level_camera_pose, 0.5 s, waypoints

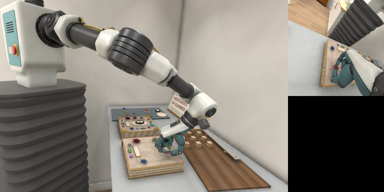R 111 339 507, 0 100 0, -99 0 15, 9, tips 18 29 107, 18 62 108, 6 45 63, -10 42 56, -22 42 51. Base. Camera 398, 1 23 97, 100 -5 0
R528585377500600500401500515009t500500500i500500500m500500500r500500500l500500500 B500500500

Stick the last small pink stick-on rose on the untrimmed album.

R528589376500600501401500515000t500505498i500494497l501499501
